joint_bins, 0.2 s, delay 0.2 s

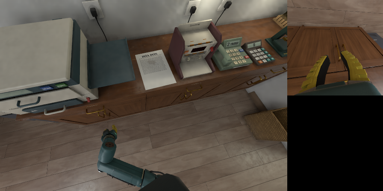R joints -43 -9 8 92 -22 -67 45, 381 173 587, 54 3 -84, -6 100 0, 36. Torso joints 142. Base. Camera 249 -26 1313, 32 -17 -93, -47 -88 0

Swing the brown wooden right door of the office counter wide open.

141 162 117 85 130 151 122 97 128 128 128 128
